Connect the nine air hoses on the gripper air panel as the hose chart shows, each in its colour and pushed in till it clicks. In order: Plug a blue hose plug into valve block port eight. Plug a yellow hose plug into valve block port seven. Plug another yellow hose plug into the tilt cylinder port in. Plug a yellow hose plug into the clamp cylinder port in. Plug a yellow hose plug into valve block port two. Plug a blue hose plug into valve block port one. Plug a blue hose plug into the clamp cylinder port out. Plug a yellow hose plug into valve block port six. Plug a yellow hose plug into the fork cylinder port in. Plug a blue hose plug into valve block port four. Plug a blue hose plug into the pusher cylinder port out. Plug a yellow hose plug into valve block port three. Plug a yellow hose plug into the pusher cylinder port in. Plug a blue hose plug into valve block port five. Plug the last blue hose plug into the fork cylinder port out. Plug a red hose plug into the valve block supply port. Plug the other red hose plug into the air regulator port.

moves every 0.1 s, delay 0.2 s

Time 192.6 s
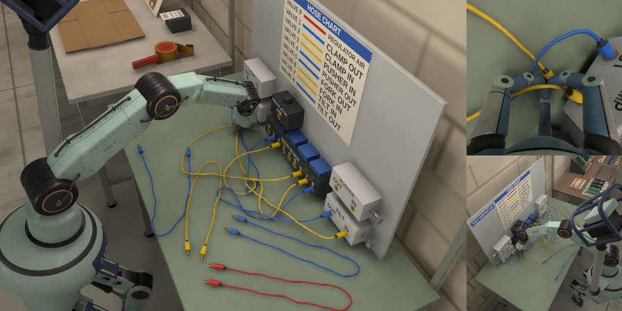C544 R508772580499589545586477546007t500490633i514508631m494505633e446681503

R499499501t500483499
R498499500t500488499
R498499500t500493498i501500500
R498499501t500497498
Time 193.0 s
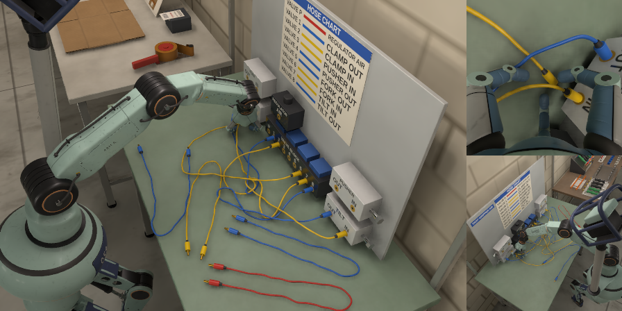C544 R508771580499589545586477546049t500464633i527516633m473515633e445681503

R498499501t500501499
R497499501t500503500
R497499500t500504501
R497498500t500505501
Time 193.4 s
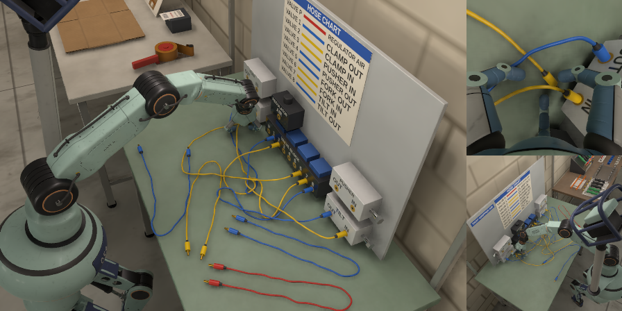C544 R507771580499589545586477546053t500461631i528516633m472516633e445680503

R498496501t500505501
R499493501
R499489500
R499485500
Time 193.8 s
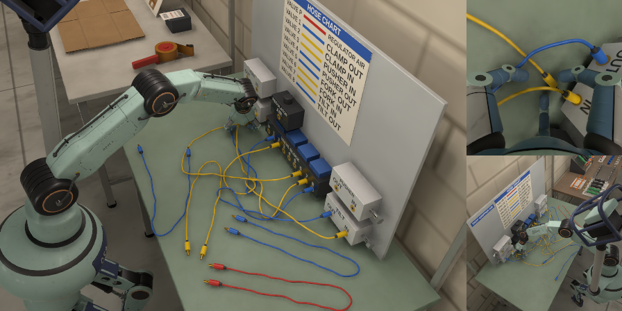C544 R506769580499589545586477546049t500467632i528516633m472516633e444678503

R499482500
R498482499
R496481498
R496486498
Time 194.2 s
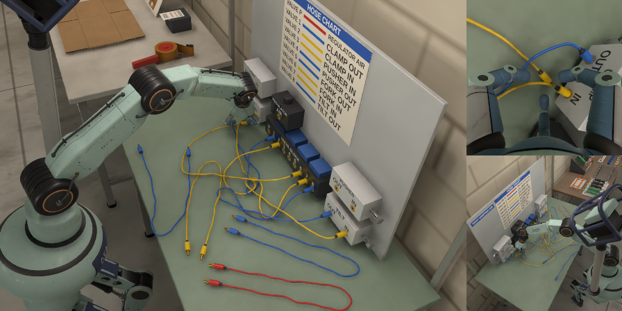C544 R506763580499589545586477546048t500468633i528516633m472516633e443675502

R498493500
hold
hold
hold
